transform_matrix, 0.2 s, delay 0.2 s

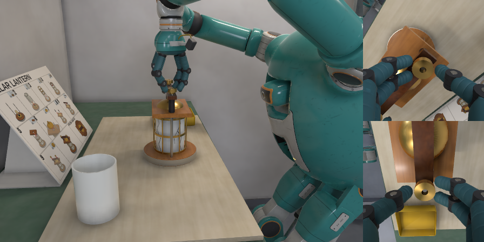R 483 -68 251, 0 -1 -100, 100 1 0, 27, tips 0 -23 145, 12 22 146, -12 21 146. L 487 66 250, -1 0 -100, 80 60 -1, 28, tips 0 23 145, 12 -22 146, -12 -22 146. Base. Camera 549 830 403, -11 -94 -31, -99 11 1
right matrix: -0.013 1.000 -0.003 0.483 1.000 0.013 -0.007 -0.068 -0.007 -0.003 -1.000 0.251; gripper: 0.027; thumb: 0.000 -0.023 0.145; index: 0.012 0.022 0.146; middle: -0.012 0.021 0.146
left matrix: -0.600 0.800 -0.006 0.487 0.800 0.600 -0.005 0.066 0.000 -0.008 -1.000 0.250; gripper: 0.028; thumb: 0.000 0.023 0.145; index: 0.012 -0.022 0.146; middle: -0.012 -0.022 0.146
base: 0.000 0.000 0.000

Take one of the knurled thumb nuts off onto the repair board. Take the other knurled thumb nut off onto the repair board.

right matrix: 0.809 0.588 -0.003 0.483 0.588 -0.809 -0.006 -0.068 -0.006 0.003 -1.000 0.251; gripper: 0.030; index: 0.012 0.023 0.146; middle: -0.012 0.023 0.146
left matrix: 0.315 0.949 -0.001 0.487 0.949 -0.315 -0.002 0.065 -0.002 0.000 -1.000 0.251; gripper: 0.030; thumb: 0.000 0.024 0.145; index: 0.012 -0.023 0.146; middle: -0.012 -0.023 0.146
